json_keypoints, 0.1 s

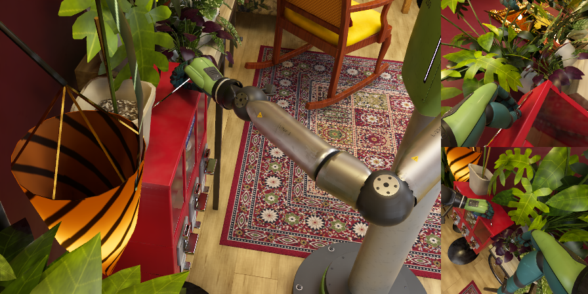R 485 -140 1258, 0 0 -100, 98 21 0, 96, tips 15 -12 123, 21 106 124, 4 106 125, -13 107 122, -28 104 102. L 668 41 1071, 61 -41 -68, -36 63 -69, 0, tips 18 -43 123, 19 -56 126, 4 -52 125, -12 -48 120, -27 -55 109. Camera 589 981 1739, -1 -73 -68, -100 -2 3
{"right": {"points": [485.1, -139.8, 1377.9, 428.4, -152.1, 1257.9, 541.7, -127.4, 1257.9], "thumb": [14.9, -12.0, 123.1], "index": [21.1, 105.6, 124.2], "middle": [3.9, 106.3, 125.3], "ring": [-12.6, 106.7, 121.6], "little": [-28.2, 104.3, 102.2]}, "left": {"points": [595.5, 89.9, 1153.2, 664.7, 47.5, 1064.3, 672.0, 35.0, 1078.1], "thumb": [17.9, -43.1, 123.5], "index": [18.5, -56.4, 125.9], "middle": [4.0, -52.2, 124.8], "ring": [-12.2, -48.2, 119.9], "little": [-26.8, -54.8, 108.5]}}

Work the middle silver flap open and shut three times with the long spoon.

{"right": {"points": [485.1, -139.8, 1377.9, 428.5, -152.2, 1257.9, 541.8, -127.4, 1257.9]}, "left": {"points": [595.5, 89.9, 1154.2, 664.8, 47.5, 1065.3, 672.0, 35.0, 1079.1], "thumb": [16.9, -57.1, 117.0], "index": [19.1, -45.0, 121.4], "middle": [4.0, -48.3, 122.8], "ring": [-12.0, -47.1, 119.4], "little": [-26.7, -54.9, 108.5]}}
